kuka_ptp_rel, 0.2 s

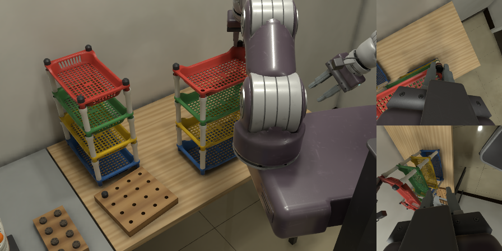R joints 2 -6 74 94 96 31 -33, 389 -90 346, 32 50 -80, -78 -34 -53, 35. L joints -11 54 27 36 0 40 -2, 677 63 369, 37 -8 -93, -22 -98 0, 19. Torso joints 946. Base. Camera -505 431 1037, 76 -12 -64, -17 -98 -2

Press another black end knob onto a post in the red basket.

R: PTP_REL {A1 0.01, A2 -0.38, A3 0.16, A4 0.24, A5 0.14, A6 0.01, A7 -0.17}
L: PTP_REL {A1 0.04, A2 -1.23, A3 -0.96, A4 0.28, A5 0.33, A6 2.13, A7 -0.20}
L: GRIP(34.1)
